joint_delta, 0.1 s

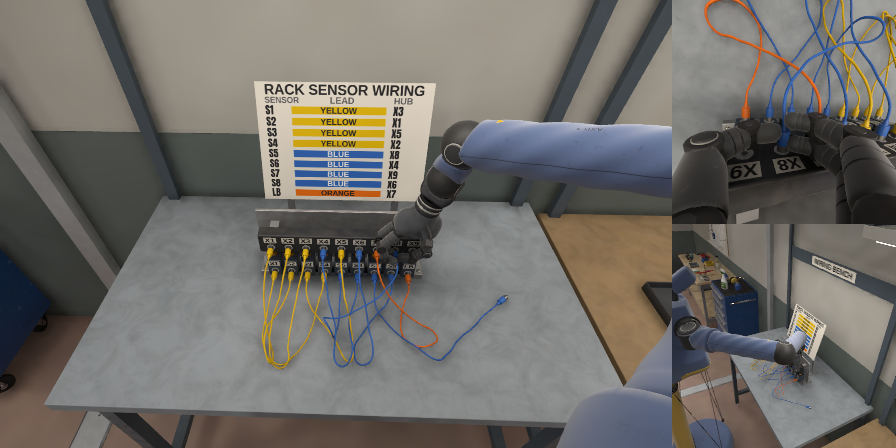R joints 99 55 -117 104 -57 12 50, 734 -314 131, 0 30 -96, 1 96 30, 4, tips 0 -15 158, 15 9 161, -15 14 160. Torso joints 830. Base. Camera 124 -157 853, 72 -1 -70, -1 -100 0

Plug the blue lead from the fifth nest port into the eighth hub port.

R499498501495500501499496t500514492i500486492m500487493 B500500500
